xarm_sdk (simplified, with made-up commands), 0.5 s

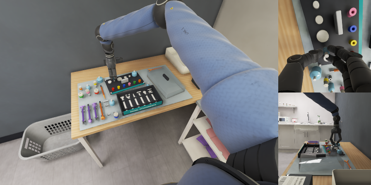R 970 -159 71, 0 0 -100, -98 21 0, 8, tips 0 -15 176, 15 17 178, -15 14 178. Camera 133 -35 756, 63 -26 -73, -38 -93 0
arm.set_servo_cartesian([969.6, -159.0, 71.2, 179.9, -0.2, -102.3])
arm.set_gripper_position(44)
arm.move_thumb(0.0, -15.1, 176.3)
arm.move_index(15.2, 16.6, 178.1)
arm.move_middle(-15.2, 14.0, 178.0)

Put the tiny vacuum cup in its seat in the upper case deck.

arm.set_servo_cartesian([970.9, -158.6, 71.1, 179.9, -0.2, -102.3])
arm.set_gripper_position(0)
arm.move_thumb(0.0, -11.4, 175.0)
arm.move_index(15.2, 13.8, 177.1)
arm.move_middle(-15.2, 9.9, 176.4)
